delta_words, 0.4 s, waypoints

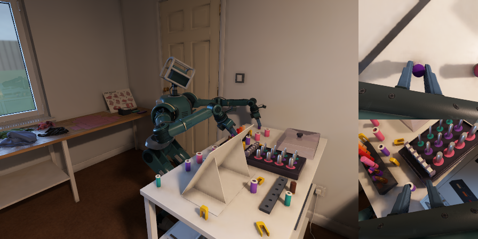R 299 420 1056, 59 77 24, 37 1 -93, 33. L 667 560 1589, 36 93 -5, -17 1 -99, 23. Base. Camera 603, -1 30 96, 100 3 0

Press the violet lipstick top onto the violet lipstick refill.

R right 0 tipaway 0 L left 5 up 17 near 4 cw 1 close 10
